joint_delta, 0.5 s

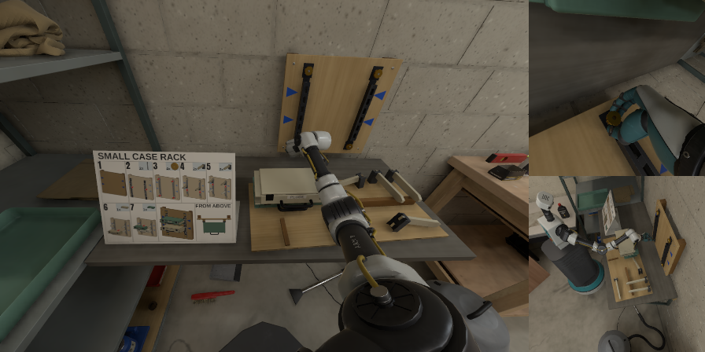R joints 45 46 63 45 -55 -124, 625 -666 122, 68 -69 -26, 45 67 -59, 22, tips 15 27 124, 25 64 125, 5 63 125, -10 43 56, -22 41 51. Torso joints 296. Base. Head -37 36. Camera 97 -57 557, 61 -48 -63, -59 -80 4

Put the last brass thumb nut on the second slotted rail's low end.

R513495484498501488507t500495500i501504500m500504500r500500500l501499501 B500500500
